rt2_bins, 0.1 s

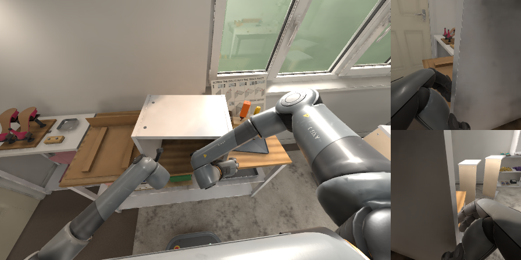R 446 -187 908, 64 -7 -77, -11 -99 0, 49, tips 17 15 124, 27 80 125, 6 81 125, -15 79 121. L 490 190 909, 64 -8 -77, -13 -99 0, 50, tips 17 -14 124, 27 -80 125, 6 -81 124, -13 -40 67. Base. Head -6 49. Camera 128 -8 1525, 66 -7 -75, -11 -99 0

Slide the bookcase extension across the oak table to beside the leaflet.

0 132 128 125 128 128 128 146 128 128 128 128 128 128 128 128 128 128 128 128 131 128 126 128 128 128 143 128 127 128 128 128 128 128 128 128 128 128 128 128 128 128 128 128
